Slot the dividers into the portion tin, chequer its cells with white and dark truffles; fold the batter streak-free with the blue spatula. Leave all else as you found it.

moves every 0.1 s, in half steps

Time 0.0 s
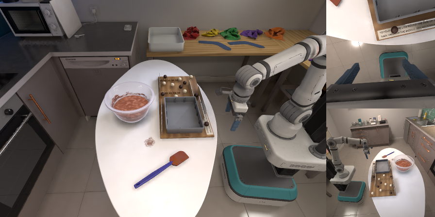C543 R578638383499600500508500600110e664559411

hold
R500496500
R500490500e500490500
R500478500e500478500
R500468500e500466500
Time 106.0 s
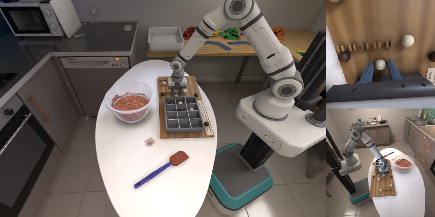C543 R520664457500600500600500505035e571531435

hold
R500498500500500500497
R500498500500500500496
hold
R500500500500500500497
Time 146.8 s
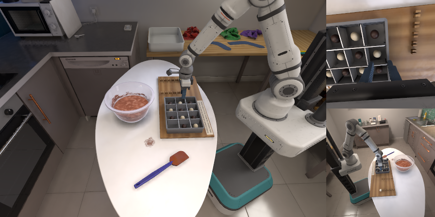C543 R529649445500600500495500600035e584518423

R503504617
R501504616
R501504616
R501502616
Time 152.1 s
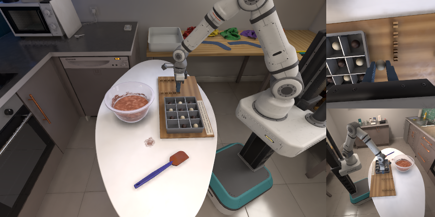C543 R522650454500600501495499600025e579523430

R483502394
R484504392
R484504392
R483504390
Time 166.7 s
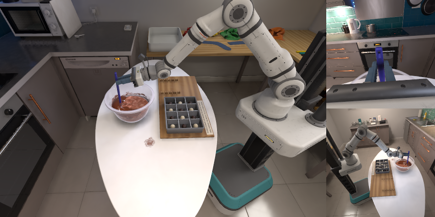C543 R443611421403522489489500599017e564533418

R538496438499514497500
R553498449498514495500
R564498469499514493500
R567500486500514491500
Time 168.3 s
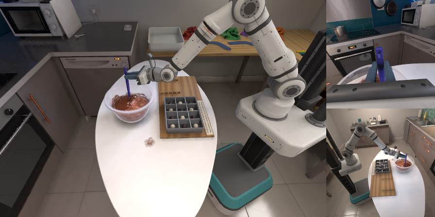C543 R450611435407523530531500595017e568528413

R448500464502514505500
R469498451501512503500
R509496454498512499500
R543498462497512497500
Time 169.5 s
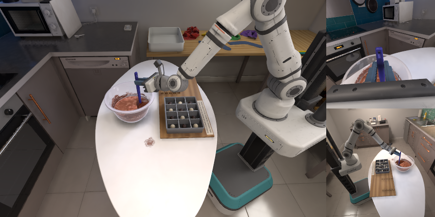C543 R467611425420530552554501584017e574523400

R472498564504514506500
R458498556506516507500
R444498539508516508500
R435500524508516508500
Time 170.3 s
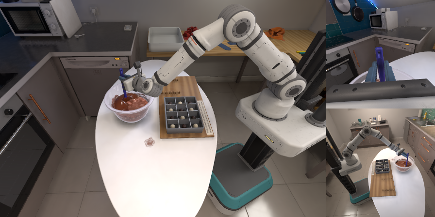C543 R447612431431521569571500571017e558539399

R533496445495510496500
R544498445493510495500
R548500447493510495500
R549500449493512495500
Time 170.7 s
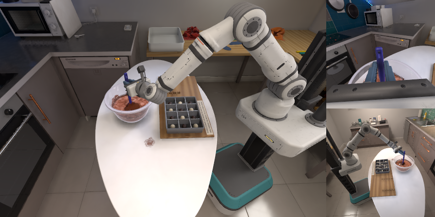C543 R456611420437526573576500565017e562536392

R551500455493512495500
R551500468493512495500
R544500509496514498500
R531498549502514501500
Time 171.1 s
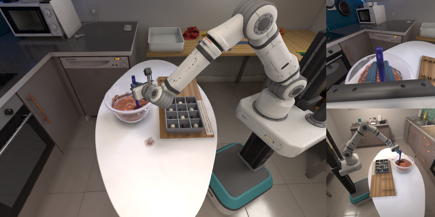C543 R466611417444530578581501558017e566533388

R513500574505514502500
R496500573507516503500
R476500564507516505500
R461498555508516506500
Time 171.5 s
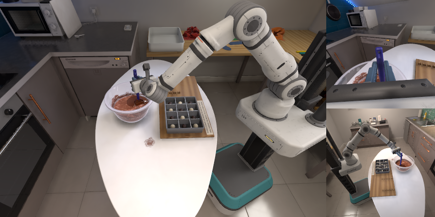C543 R464611431453526584587500549017e562535393

R446500544509514504500
R440500528507514503500
R445500502504514502500
R461498474501512503500
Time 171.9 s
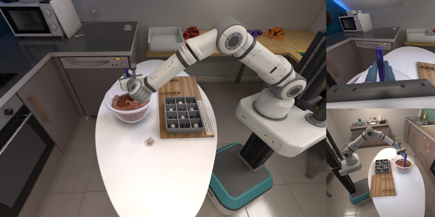C543 R453611435462522590592499539017e553547394

R488498449497510501500
R512498438494510499500
R525498434492510499500
R526498437490510498500
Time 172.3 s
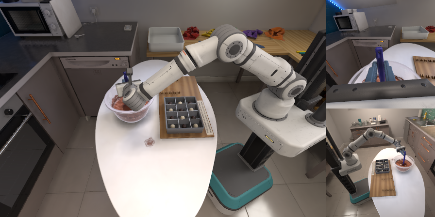C543 R455611423469525592595500532017e552551388

R522500446492510499500
R517498457494508499500
R511500476
R504500491498502499500
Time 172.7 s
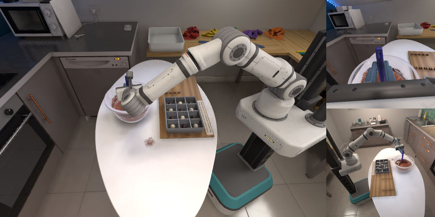C543 R458611415473529592596501528017e552551383

hold
hold
hold
hold
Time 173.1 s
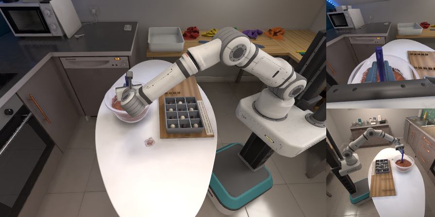C543 R457611415473529592596501528017e552551383

hold
hold
hold
hold
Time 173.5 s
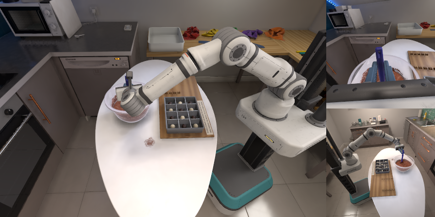C543 R457611415473529592596501528016e552551383

hold
hold
hold
hold
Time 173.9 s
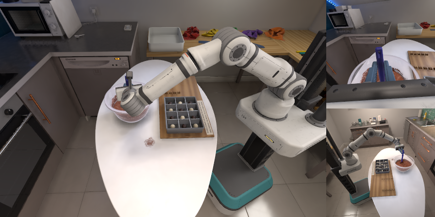C543 R457611415473529592596501528016e552551383

hold
hold
hold
hold
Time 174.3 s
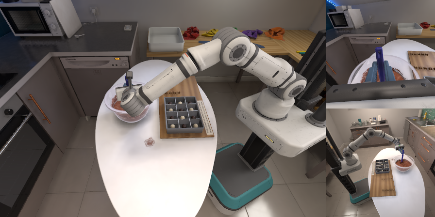C543 R457611415473529592596501528016e552551383

hold
R506498487499498497500
R514500478497494497500
R533500495498490499500
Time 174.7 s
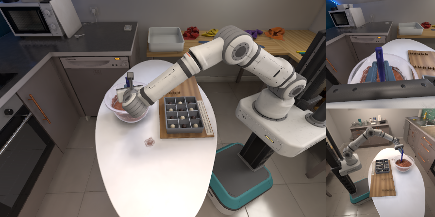C543 R459611413471530591595500530017e553550382

R548498530500488500500
R545498561502488501500
R529498574504488500500
R500500574506486501500
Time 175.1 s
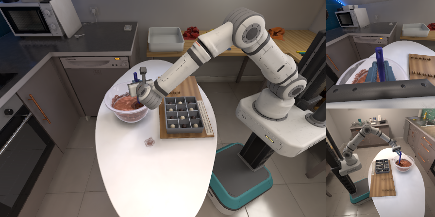C543 R466611425462528588592500539017e560539388

R479500572508486501500
R458500560509486504500
R440500546509486504500
R424500523507486503500
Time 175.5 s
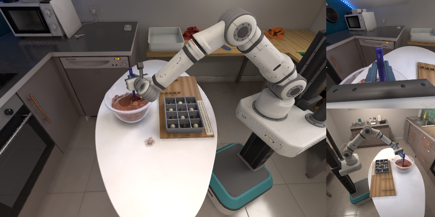C543 R457611436453523585588499548017e558540395

R420500504505488502500
R430500471502488501500
R446498443500488500500
R470498425496486498500
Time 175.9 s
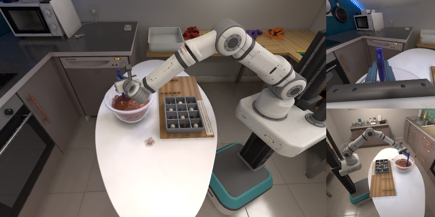C543 R444611429447522582583498555017e552548394

R492498420495484498500
R518498425491484496500
R540498435491484496500
R559500452491486496500
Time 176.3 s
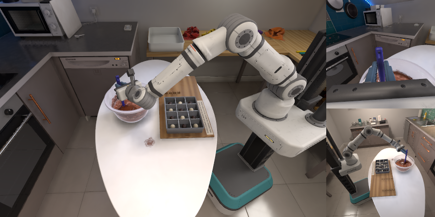C543 R448611414438527574576500564017e557543388

R569500472492486494500
R578498493494488493500
R579498515496488494500
R564500544499488497500
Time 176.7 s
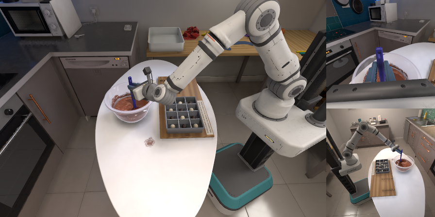C543 R463611414432531566570500572017e567531390

R542500569500488500500
R513500580504490502500
R491500579505488502500
R467500569507486505500
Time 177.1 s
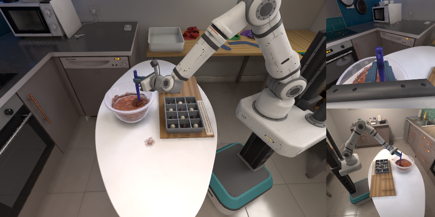C543 R465611429426529561563500577017e571526399

R451500557506486507500
R434500534506486507500
R424500513506486507500
R422498488506486507500
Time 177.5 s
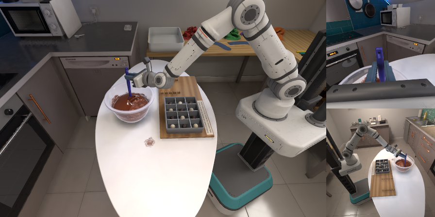C543 R451612435419524554555500583017e565531405

R434500471502486505500
R480498461500486500500
R530498461499488497500
R563496462496488494500
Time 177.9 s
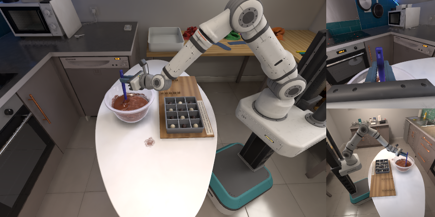C543 R450611428414523546547500588017e564532404

R570498465495488491500
R570500465495488491500
R568500471495488491500
R556498492497488492500
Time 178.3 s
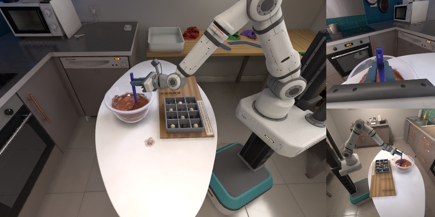C543 R464611421412529537539500592017e573524402

R539498520498488495500
R509500548500486500500
R481502564501486503500
R453500562502486505500
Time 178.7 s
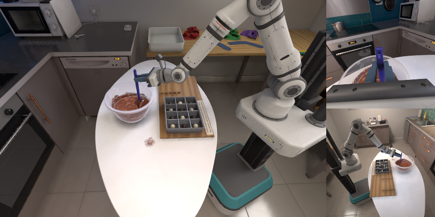C543 R464611431409530529530500595017e576522409

R438500547503486508500
R429498521503486508500
R426500500503486508500
R428500475502486510500
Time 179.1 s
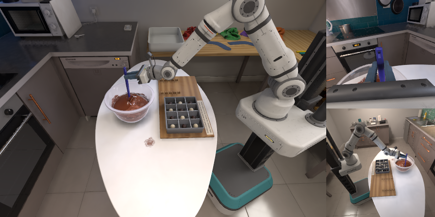C543 R449611434405525520520500598017e569528415

R440500458501486507500
R475498454501486503500
R515496461500486500500
R551498474499488497500
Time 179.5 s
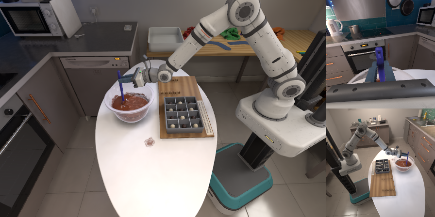C543 R446611426403523510511500599017e566531413

R568498489499488493500
R577500495499488488500
R577500499499488488500
R570500505500488491500
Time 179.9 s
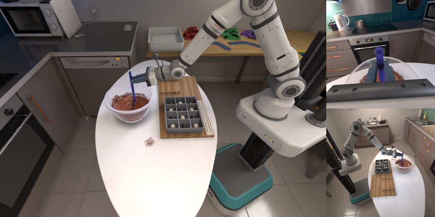C543 R462611425404529502502500600017e574523415

R557500514501486494500
R517500536501486498500
R472500553500488500500
R440500552500488504500
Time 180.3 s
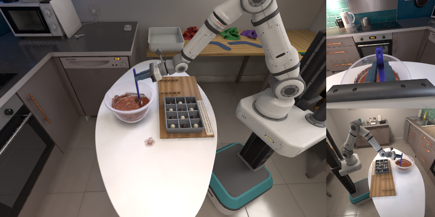C543 R462611433405531493493501600017e577522421

R428500534500486509500
R427498507500486509500
R428498486499486508500
R436498461499486508500
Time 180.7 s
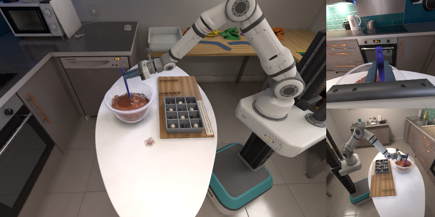C543 R448611433405526483483500598017e568531425

R450500445499486508500
R475500439499486506500
R502498446498486504500
R537498475498486499500
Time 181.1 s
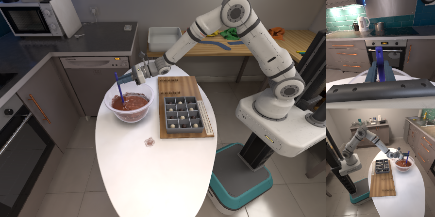C543 R444611422406522473473500596017e564534423

R561498505500486496500
R573498523503488493500
R573498523504488491500
R560498518503490493500
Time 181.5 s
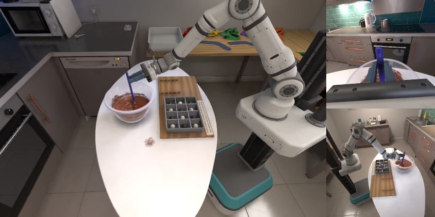C543 R458611425410527466465500594017e571529426

R546500514502492495500
R525502509
R507500503501498498500
R500500500
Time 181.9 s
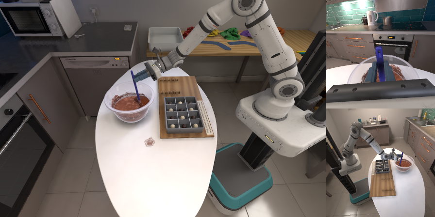C543 R463611427411529463462500592017e574526428

hold
hold
hold
hold
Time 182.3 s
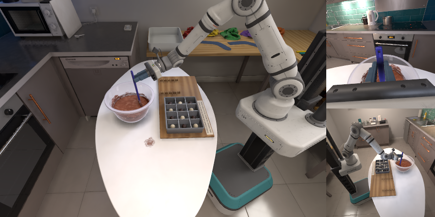C543 R463611427412529464462500592017e574526428

hold
hold
hold
hold
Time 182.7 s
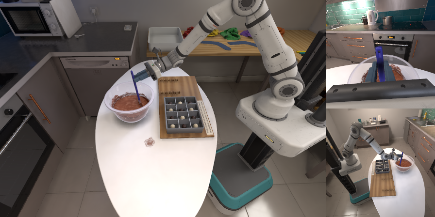C543 R463611427412529464462500592016e574526428

hold
hold
hold
hold
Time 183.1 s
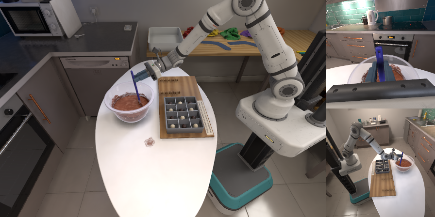C543 R463611427412529464462500592016e574526428

hold
R515498505501502498500
R526498511502506496500
R508498527501510498500
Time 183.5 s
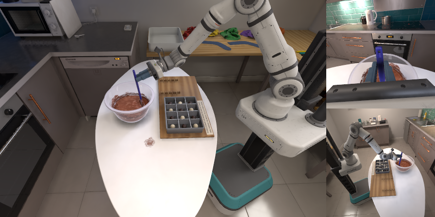C543 R466611428411529466465500594017e576525428

R475500541501512498500
R447502540500514500500
R438500527499514506500
R434498506500516511500
